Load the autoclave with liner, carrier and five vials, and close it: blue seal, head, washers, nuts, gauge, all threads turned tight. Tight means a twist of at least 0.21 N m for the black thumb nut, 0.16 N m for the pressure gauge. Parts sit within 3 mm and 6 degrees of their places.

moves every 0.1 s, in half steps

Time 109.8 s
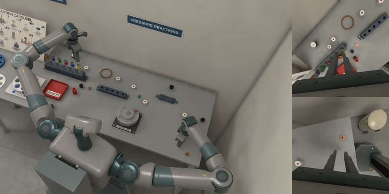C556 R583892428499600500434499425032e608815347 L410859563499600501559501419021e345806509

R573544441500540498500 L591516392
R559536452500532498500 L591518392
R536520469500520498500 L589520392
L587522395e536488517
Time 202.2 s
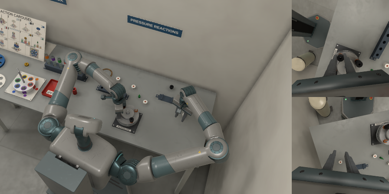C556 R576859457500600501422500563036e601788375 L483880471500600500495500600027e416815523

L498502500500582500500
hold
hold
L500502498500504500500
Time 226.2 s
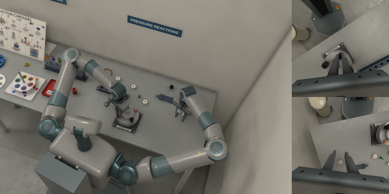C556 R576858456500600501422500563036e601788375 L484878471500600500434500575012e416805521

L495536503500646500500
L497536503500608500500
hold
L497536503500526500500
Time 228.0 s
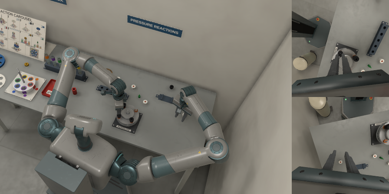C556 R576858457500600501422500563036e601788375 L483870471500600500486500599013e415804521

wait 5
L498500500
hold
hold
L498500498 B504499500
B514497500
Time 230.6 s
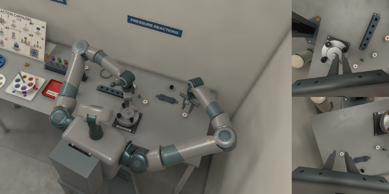C556 R588859471500600501422500563036e613788389 L495870486500600500487500599013e427804535

R495502522500472500504 L483500518500482500515
R490506545500442500500 L465500536500462500529
R484516569500414500500 L444504563500436500500
R483524582500402498500e488516587 L430508583500420500515
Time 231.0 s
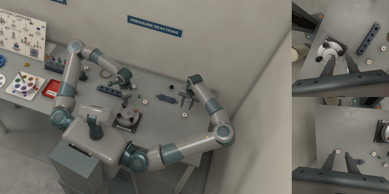C556 R587860479500600500406499534040e612789396 L490870492500600500464500593055e420804536

R484534585502396498500e488522587 L421512595500408500500
R486538585502394500500e486526587 L417512598500402500500
R486542583502394500500e484532587 L416514601502398500500
R486542583502394500500e483536588 L416514601502398500500
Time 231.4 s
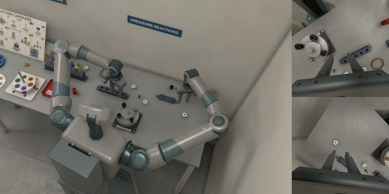C556 R584867493499600500403499474040e610793410 L476873509500600499419500559057e398806537

R486544583502394500500e479540589 L414516601502398502500
R484542583502394500500e476540587 L414516601500400502500
R486544583502394500500e472540586 L416516601500400502500
R486544583502394500500 L416516603500400500500
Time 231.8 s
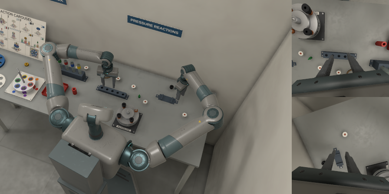C556 R582874508499600500436499423040e606799424 L462876527500600499400500504057e380809534

R486544583502394500500 L416516603502398500500e419518475
R486544583502394500500 L416516601502398502500e427516475
R488542583502394500500 L418514600502398502500e438516477
R488544583502394500500 L418514600502400502500e444516478
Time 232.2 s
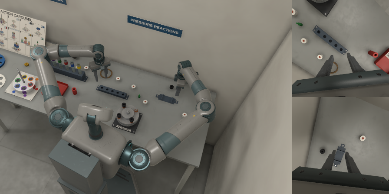C556 R580882522498600499493499400040e600807438 L448878544500600499415500447057e366812529

R488544583502394500500 L418516600502400502500e453514480
R488544583502394498500 L416516601500400502500
R489542582502394498500 L418514600502398500500
R489542582502396500500 L418514600502398500500
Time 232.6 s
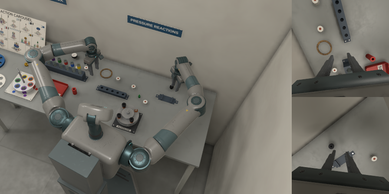C556 R578890537499600498552499414040e591814451 L434881561501600499460499409057e358815526

R490540574502404500500 L418514600502398502500
R491534563502418500500 L418516600500400502500e493508497
R495522540502446500500 L418514600500400502500
L418514600502400502500
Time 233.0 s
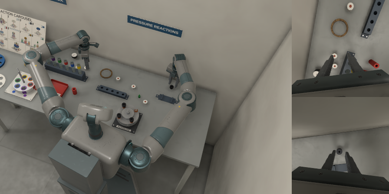C556 R576895547499600498583500444040e581821462 L420885579501600499518499402057e355817524

L418514600502398502500
L420516600502398502500
L420518600502398502500e533508521
L422522599502400502500e542508525
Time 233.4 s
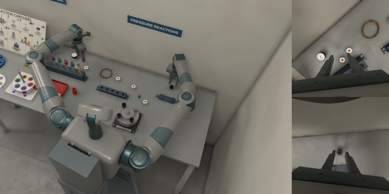C556 R576895547499600499584500446040e580822462 L406888596501600499570499429057e356819526

L423524595502404502500e549510528
L430526589502412502500
L441524575502426502500
L455518557502442502500
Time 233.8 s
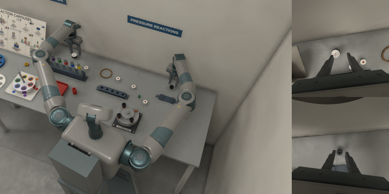C556 R576895547499600499584500446040e580822462 L395892610501600499594499467057e364821530

L472510533502464502500
L489502515
hold
hold
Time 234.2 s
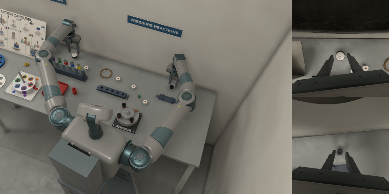C556 R576895547499600499584500445040e580822462 L392894614500600500598500482057e368822532

hold
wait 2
L503496497
R503498495 L505494497
hold
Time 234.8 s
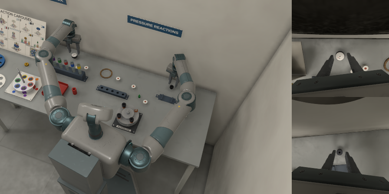C556 R576895547499600499584500445040e580822462 L392894614500600500598500482057e368822532

L505494495
hold
L501496496
hold
hold
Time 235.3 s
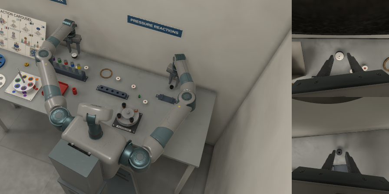C556 R577895547499600499584500445040e580822462 L392893614500600500598500482057e368822532

R493502495
R489508494502500500500
R489520496
R495530497
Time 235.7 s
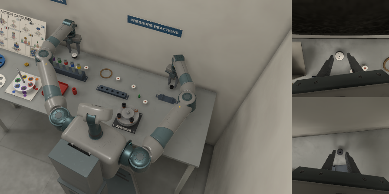C556 R575897547500600499584500445040e581822462 L392893614500600500598500482057e368822532

R499534496
R499532496502500500500
R500522498
R500512498502500500470
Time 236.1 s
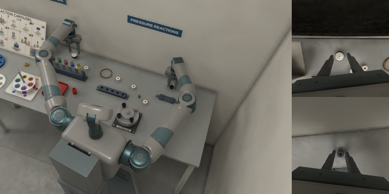C556 R575903547500600500584500446040e581825462 L392893614500600500598500482057e368822532

R502506498
hold
hold
R501496496
R498478492500496500500
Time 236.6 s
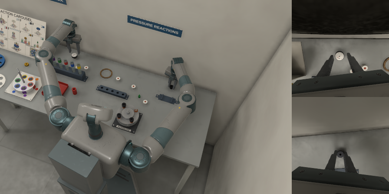C556 R575903547500600500584500446027e581826462 L392893614500600500598500482057e368822532

R491454486500492500500
R474430473500482500500
R456418457500470500500
R433424437500456500500
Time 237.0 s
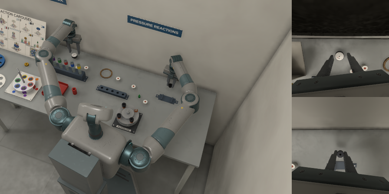C556 R570892543500600500590500456027e584820459 L392893614500600500598500482057e368822532

R419438422500446500500e533452462
R407454412500438500500
R404462407498434500500
R401468405498432502500
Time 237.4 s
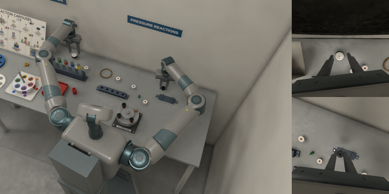C556 R555885529501600501599499489027e591812451 L392893614500600500598500482057e368822532

R399472405498432502500
R399476405498432502500
R399478405498432500500e501480494
R399478405498432500500e496480499
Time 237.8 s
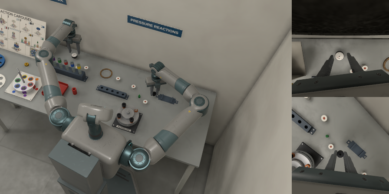C556 R538881514501600501596499528027e593809448 L392893614500600500598500482057e368822532

R399476405498432500500e487480507
R397476404498432500500e486482509
R399478405498432500500e481484515
R404478410498436502500e476486520
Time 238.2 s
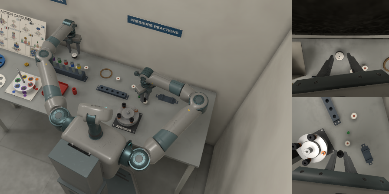C556 R524877500501600501581499559027e591804448 L392893614500600500598500482057e368822532

R410482415498440502500e473492524
R425488429498448502500e473494524
R440494444498460500500
R464496465498474500500
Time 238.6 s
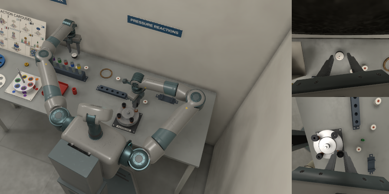C556 R509875487500600501557499582027e587802452 L392893614500600500598500482057e368822532

hold
hold
hold
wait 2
R507500492
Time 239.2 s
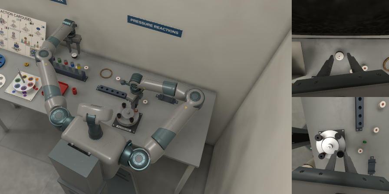C556 R508875486500600500554500584027e586802453 L392893614500600500598500482057e368822532

R513500487
R517502484
R515502486
R508508492
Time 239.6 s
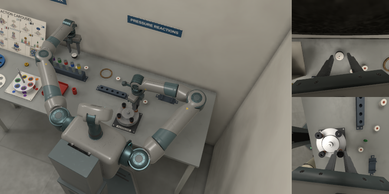C556 R510876484500600500554500584027e588803451 L392893614500600500598500482057e368822532

R503512495
R502516498
R502516498
R502516498
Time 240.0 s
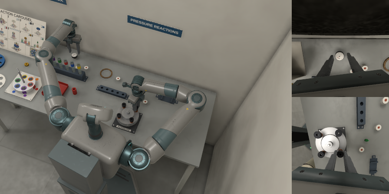C556 R511878484500600500554500584027e589805451 L392893614500600500598500482057e368822532

R502516498500508500500
R499510496500548500500e500496500
R499504496500594500500e494482499
R499502496500628500500
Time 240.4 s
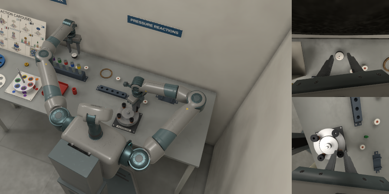C556 R511880484500600500571500570027e589804451 L392893614500600500598500482057e368822532

R499504496500644500500e495470495
R499504496500648500500
R499504496500648500500
R499504496500648500500e491474498
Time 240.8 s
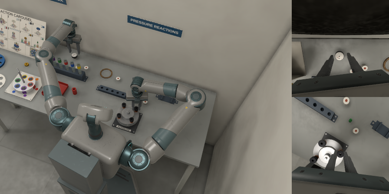C556 R511880484500600500600500495027e587799450 L392893614500600500598500482057e368822532

R499502496500648502500e487470497
R499502496500650502500
R499502496500650502500e487466495
R499502496500650502500
